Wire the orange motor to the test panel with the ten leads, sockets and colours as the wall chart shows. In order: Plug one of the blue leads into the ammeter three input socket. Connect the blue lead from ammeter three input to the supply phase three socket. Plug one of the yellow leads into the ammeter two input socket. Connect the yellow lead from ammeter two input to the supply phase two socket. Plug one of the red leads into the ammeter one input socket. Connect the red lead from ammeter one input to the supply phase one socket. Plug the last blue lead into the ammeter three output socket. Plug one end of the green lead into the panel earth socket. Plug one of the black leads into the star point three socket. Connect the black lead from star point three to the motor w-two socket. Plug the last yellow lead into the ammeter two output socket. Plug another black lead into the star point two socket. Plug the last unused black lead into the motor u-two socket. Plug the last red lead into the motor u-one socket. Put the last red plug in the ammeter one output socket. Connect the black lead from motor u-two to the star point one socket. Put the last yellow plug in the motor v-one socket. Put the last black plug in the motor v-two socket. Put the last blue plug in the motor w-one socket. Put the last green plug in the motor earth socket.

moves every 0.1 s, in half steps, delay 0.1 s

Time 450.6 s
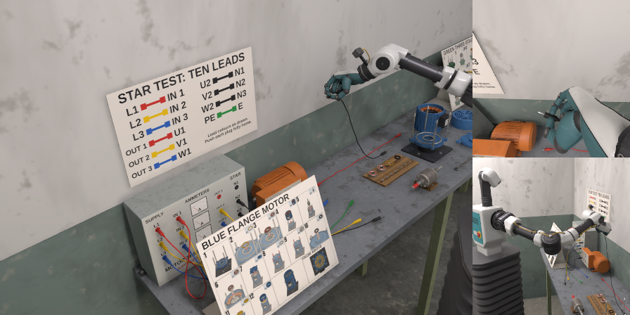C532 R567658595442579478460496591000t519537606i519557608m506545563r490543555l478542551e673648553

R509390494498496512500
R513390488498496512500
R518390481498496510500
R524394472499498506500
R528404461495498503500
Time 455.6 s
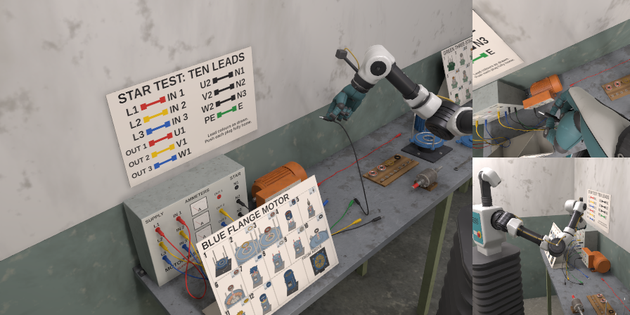C532 R554660547439563452493556583000t519537606i519556607m506545563r490543555l478542551e646667546

R453594468480524496500t500508497i502490493
R459598471480524496500t500507497i502491494
R462600474480524496500t500509496i502489493
R466602479480524496500t501511494i503488491
R470602479480526496500t501513493i502486490
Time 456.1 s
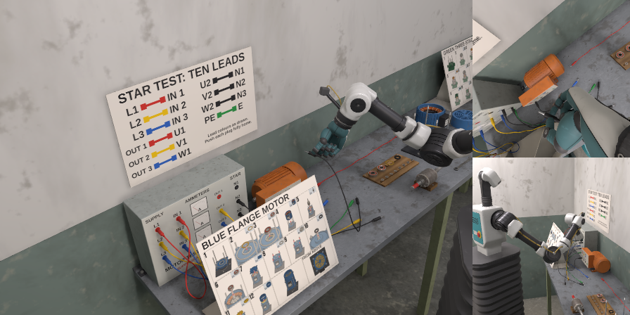C532 R541686540431556455511570570000t518536606i520556607m506545563r490543555l478542551e639683534

R471604480480526496500t502516491i500485488
R473604480480526496500t502514492i503485489
R473604480480526496500t502515492
R475602483482526496500t502517490i504483487
R479598483484524497500t502518489i504483486
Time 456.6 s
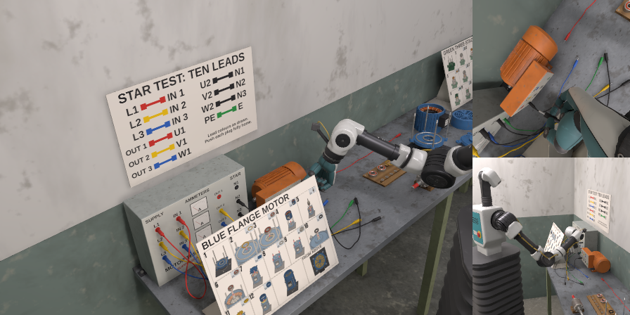C532 R533714535423551462528581551000t518537606i519556607m506545563r490543555l478542551e636694521

R481586484486522497500
R484574487488520498500t502518490
R488558487490516498500
R492544490492512498500
R495528493494508499500t502516491i504484487
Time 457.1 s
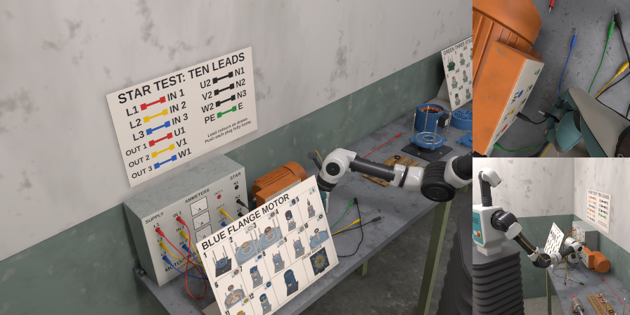C532 R528737532418549470538586535000t518537606i519556607m506545563r490543555l478542551e633698513

R497516493t501511494i503487491m500500499
Rt500507497i502491494l500501499
Rt500509495i501492496
R502496498500502500500l500500501
Rm500500501l500499501
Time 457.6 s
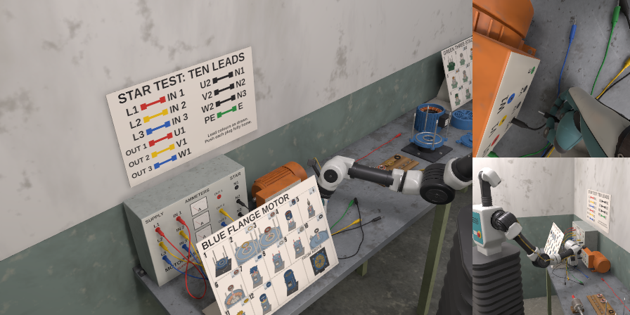C532 R527742532417548472540586531000t518537606i519556607m506545562r490543555l478543550e632698511

hold
hold
hold
hold
R502496498
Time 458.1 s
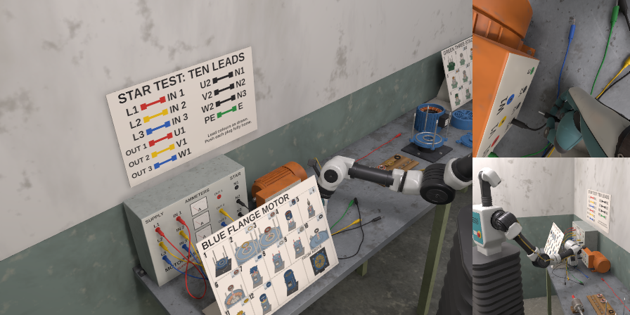C532 R527742532417548472540586530000t518537606i519556608m506545563r490543555l478542551e632698511

hold
hold
hold
R487496512499500504500
R475494523497500504500
R470492527495500503500
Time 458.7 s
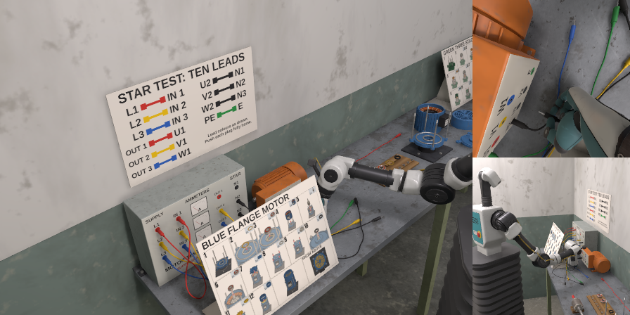C532 R526742533417548472540587530000t518537606i519556608m506545563r490543555l478542551e631698512

R476494518497500504500
R485496511
R493496505500500502500
R498494502
hold
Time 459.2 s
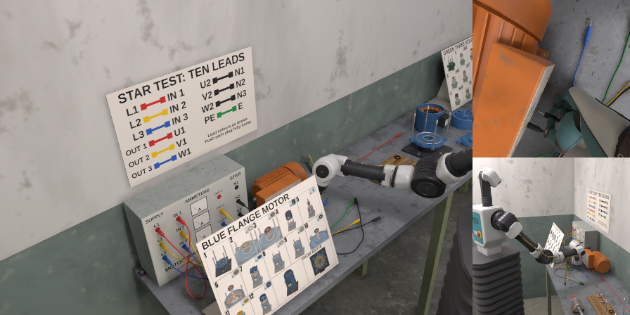C532 R520741538416545471537588528000t518537606i518556608m506545563r490543555l478542551e626694514

hold
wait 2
R500496500
R498496502
R495496503
R495498503
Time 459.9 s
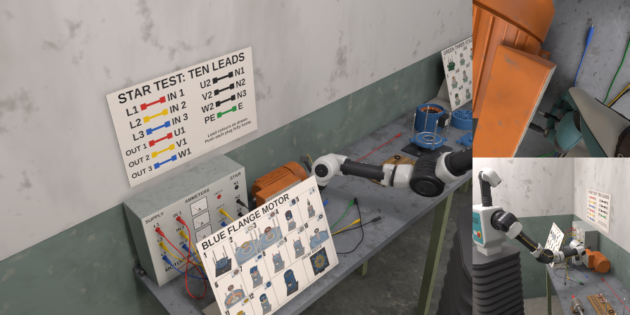C532 R520741538415545471537588528000t518537606i518556608m506545563r490543555l478542551e625693514

R495498503
R495496505
R497494505
R497496504
R497496504500502498500
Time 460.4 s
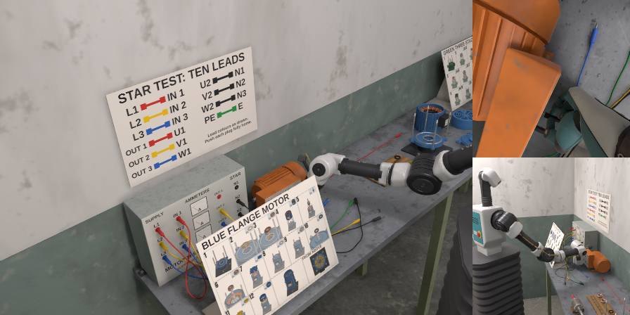C532 R518741540415545471537588528000t518537606i518556608m506545563r490543555l478542551e623691515

Rt501511494i502489493
R498496502t502513493i503487492
Rt502515491i503485490
Rt503517490i504484489
Rt503519488i504482487
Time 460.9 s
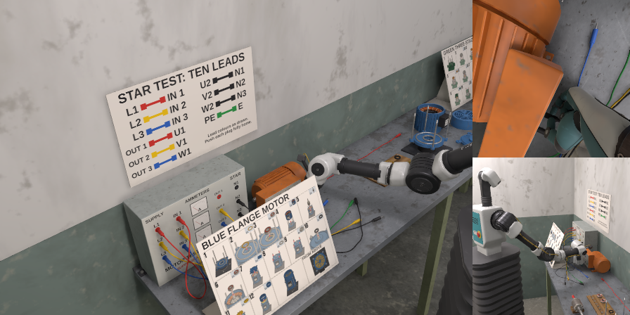C532 R518741540416546472538588528000t517537606i519556608m506545563r490543555l478542551e622691515

Ri504481487
hold
hold
R495494503
R492494509
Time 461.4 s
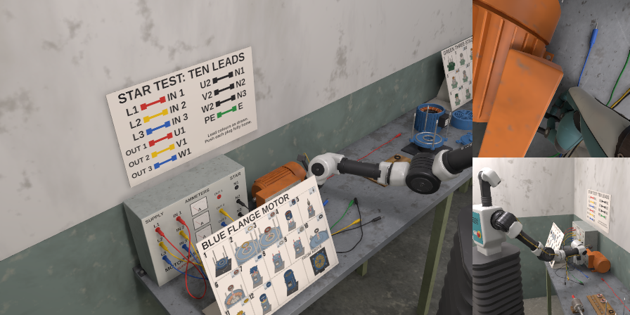C532 R518741540416546472538588528000t517537606i519556608m506545563r490543555l478542551e622691515

R489492512
R489492514
R487492516502498502500
R486492518
R486492518
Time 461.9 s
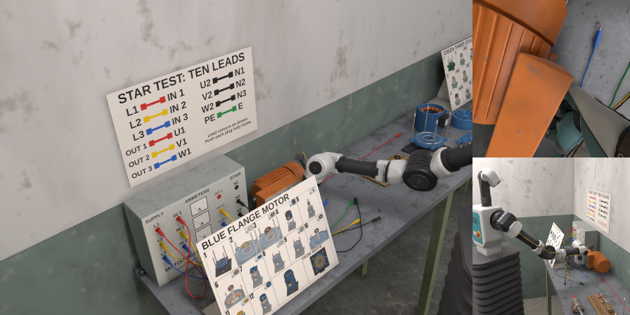C532 R517741542416545470538588528000t515538605i518556608m506545563r490543555l478542551e619688516

R487492516
hold
hold
R498494500
R506496493
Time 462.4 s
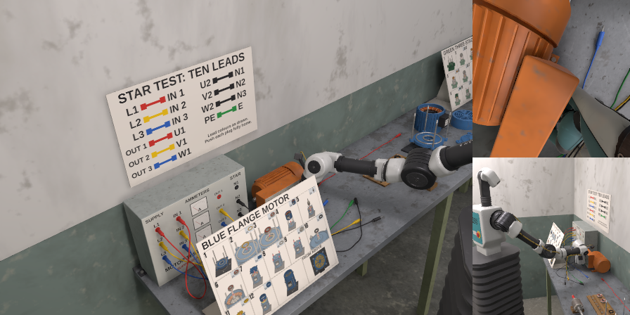C532 R516741543416545471538588528000t514538605i518557609m506545563r490543555l478542551e618687516

R506498491
hold
Rt504518489i504483488
Rt504519487i504481486
Rt504518489i504483488
Rt504519487i505481486
Ri504481486
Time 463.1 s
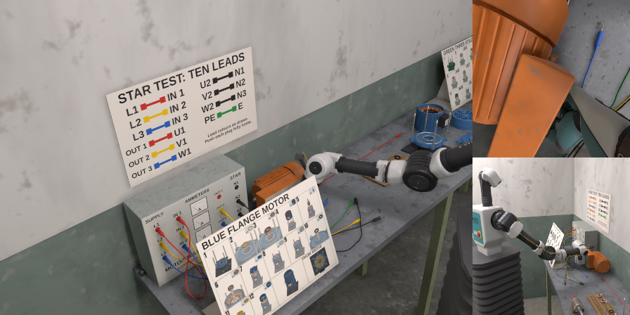C532 R516741542416545471537588528000t516538606i519556609m506545563r490543555l478542551e620689516

Rt501510495i502490494
R500498498t499500500i500499500
R505496497t500498500i500502500
R512494492t500496500i500504500
R524492484t501492500i499510499m500499503r500499502l500500501
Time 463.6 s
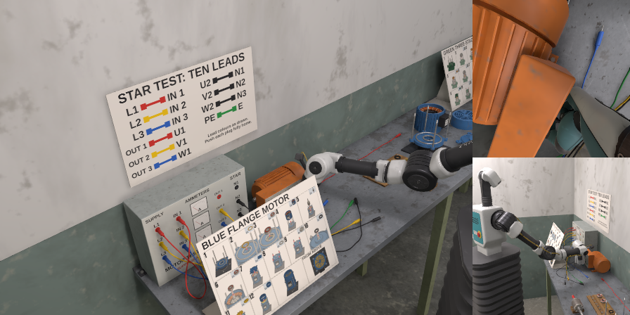C532 R517741542416545471537588528000t516536606i518557609m506545563r490543555l478542551e620689516

R535490481t501492500i499508499m500499506r500498506l501497503
R540490475t501496500r500498504l501499504
R538490473i500501500m500500506r500498506l501498506
R532492474m500500505r500499505
R525492479i500499500m500499505l500499504
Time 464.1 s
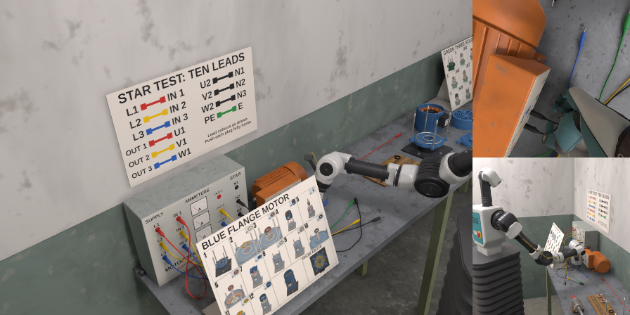C532 R525740538416545471538588528011t517529606i518566608m506544569r490541560l478540555e630695515

R518494483
R513496488r500500502
R508496491l501500501
hold
R502496498
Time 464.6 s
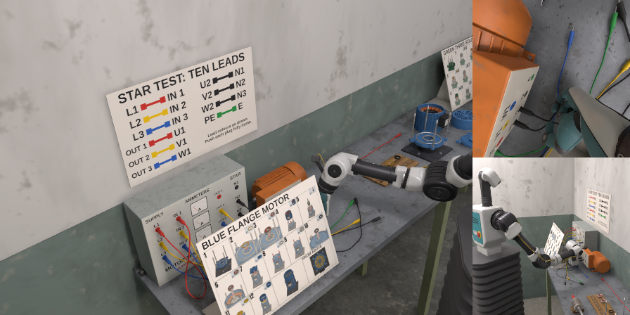C532 R529739534416545471537588528010t517529606i518565608m506543574r490540566l478539559e635698514

hold
hold
hold
R500484498502500500500t500499501i500501500
R504470501504498501500
R514462511509492498500t500499500
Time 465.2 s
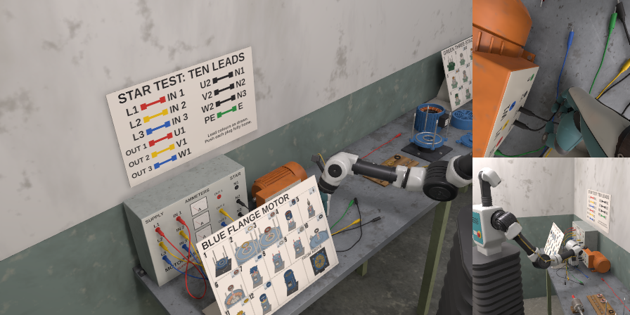C532 R529738534416545471537588529010t517529606i518565608m506543574r490540566l479539560e635698514

R528464522518484493500
R538476532524478493500
R544492536526476491500
R543502537526476491500
R543504539528474492500
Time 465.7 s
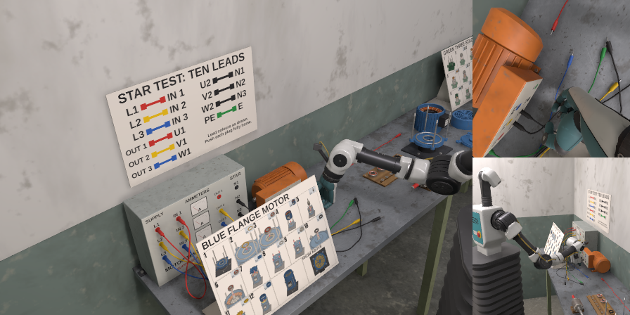C532 R537733541423554467536580547011t517528606i518566608m506543574r490540566l479539560e640696520

R541502541528474492500
R538502543528474492500
R536502544528474492500
R533502548526474493500
R528502551526472493500
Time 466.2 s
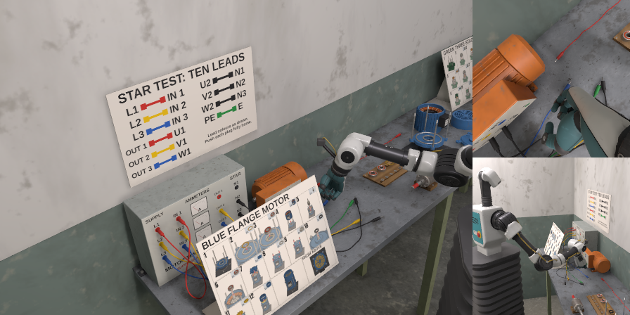C532 R547735552435568466527563573011t517528606i518566608m506543574r490540566l479539560e648694525

R526502552526472493500
R524502554528474493500
R523504556528474493500
R521504557526472493500
R520504559526472493500
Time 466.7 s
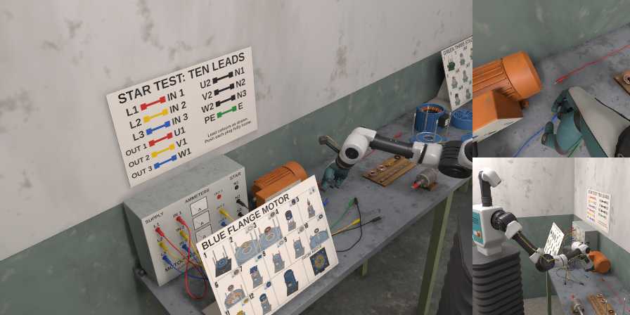C532 R555737567448580469510542590011t517528606i518566608m506543574r490540566l479539560e653690530

R517502559526474493500
R517502559526474493500
R515504558526472493500
R514506560528472493500
R514508560528472493500
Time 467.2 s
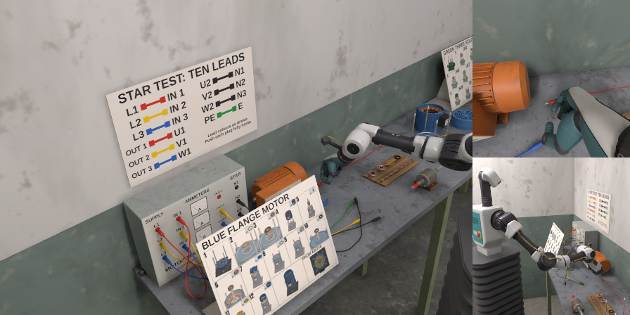C532 R560739583461589476488521597011t517528606i518566608m506543574r490540566l479539560e654686534

R514510560526474493500
R512516551522478492500
R510524539520482494500
R506526520513490497500
R503522507
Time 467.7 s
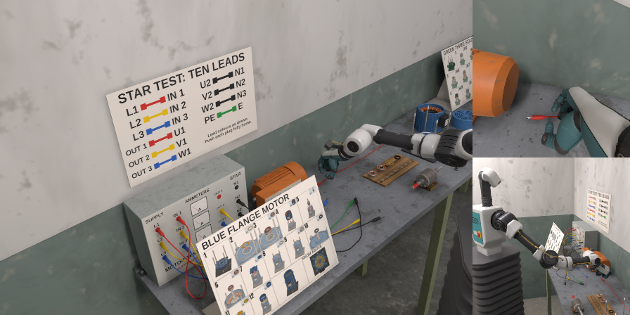C532 R563744598472595488467502594011t517528606i518566608m506543574r490540566l479539560e651684536

R500510498502500500500
R501500496
hold
hold
hold
R487498491500496500500
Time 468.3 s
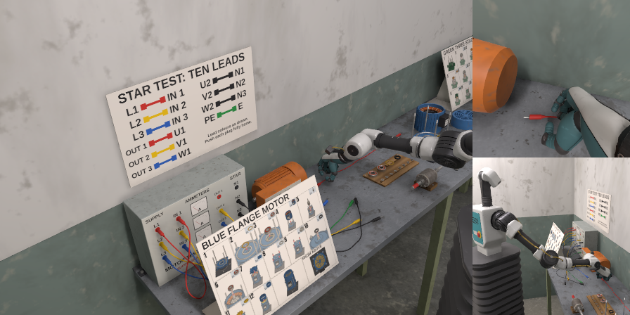C532 R564747600472596490466500594011t517528606i518566608m506543574r490540566l479539560e649684535

R474504487500494500500
R464514485500494500500
R468524485500494498500
R480526488
R495522493
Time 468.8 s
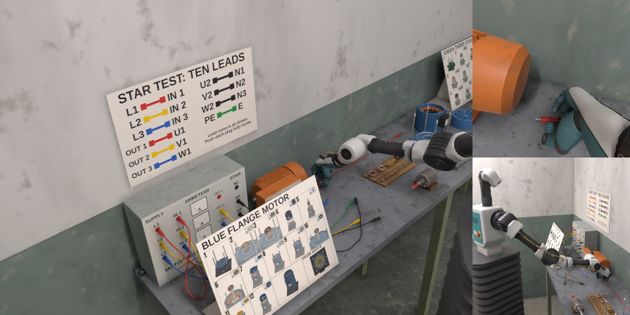C532 R557752597473596488461500592011t517528606i518566608m506543574r490540566l479539560e642684533

R503514496
R503508496
hold
R501498496
Rt500500501
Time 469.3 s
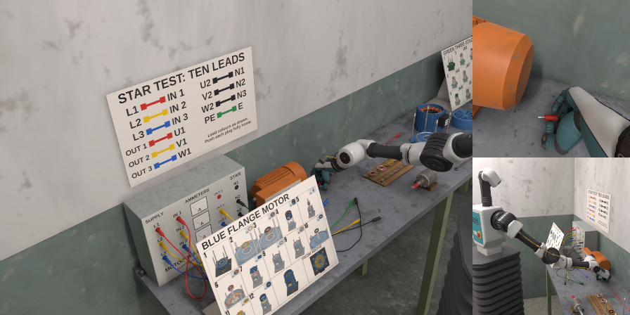C532 R557755597473596489461500592011t517528606i518566608m506543574r490540566l479539560e639684532

Rt500504501i500495500
hold
Rt500504500
Rt500503500i500498500
Rt500501499i500497499
Rt501508496i502490495m500500498r500500498l500501498
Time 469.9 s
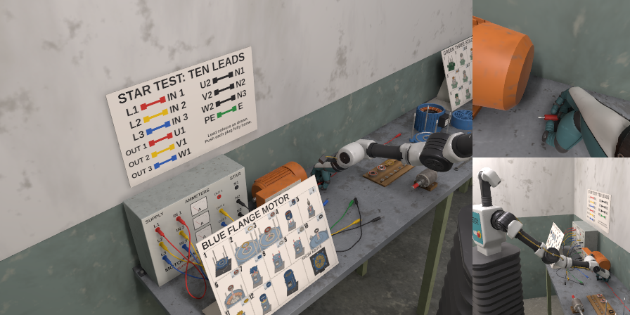C532 R557755597473596489461500592005t518532606i518561608m506543574r490540566l479539560e639684532

Rt502515491i504483490m500500497r500500497l500500497
Rt502518491i504483490m500500497l501500497
Rt501513494i502488494m500500497r500500497l501500497
Rt500508497i502492497m500500497r500500497
Rt499505497i501494497m500500497l500500498
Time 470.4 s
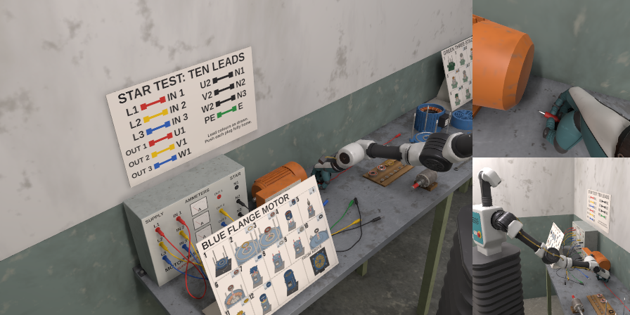C532 R557756597473596489461500592000t519536605i519556606m507543570r490540563l479539556e639684532

Rm500500497r500500497l500500498
Rt500506497m500500497l500500498
Rt501508497i501492497m500500497r500501497l500501498
hold
R503494496m500501498r499501498l500501499
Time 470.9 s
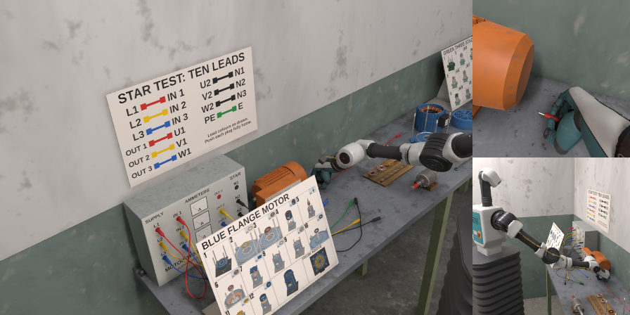C532 R556755597473596489461500592000t518536605i519556607m507543566r491540559l479540553e639684532

R500488498t501510495i502490495r499501498l500501499
R500476498i501491495m500501498l500501499
R500462498t500509495i500492495m500501499r500501499l500501499
R502448498500500502500r500502499
R502434498497502504500t501508496
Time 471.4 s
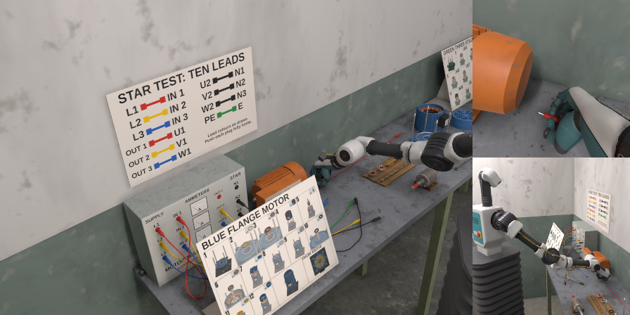C532 R556752597473596489461500592000t518536606i519555608m507545563r490542556l478541551e641684533

R502420498497502505500
R505408497498504508500
R505396497496504509500t501509495i502491494
R507390497496502509500t501511494i502489493
R506382499496502511500t501513493i502487492
